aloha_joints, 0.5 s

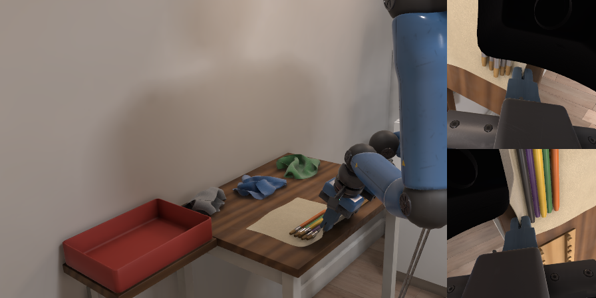R joints -42 -16 108 -17 -74 -46, 358 -47 52, 42 0 -91, 91 1 42, 2. L joints -38 -20 111 -16 -72 -48, 351 76 52, 41 0 -91, -91 -2 -41, 2. Torso joints 738. Base. Camera -336 1121 702, 67 -66 -33, -71 -70 -5
[-0.667, -0.355, 1.937, -0.277, -1.252, -0.839, 0.02, -0.741, -0.288, 1.886, -0.300, -1.285, -0.805, 0.02, 0.738, 0.000, 0.000, 0.000]

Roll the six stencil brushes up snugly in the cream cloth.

[-0.570, -0.275, 1.942, -0.161, -1.408, -0.980, 0.03, -0.651, -0.212, 1.890, -0.188, -1.436, -0.933, 0.03, 0.738, 0.000, 0.000, 0.000]
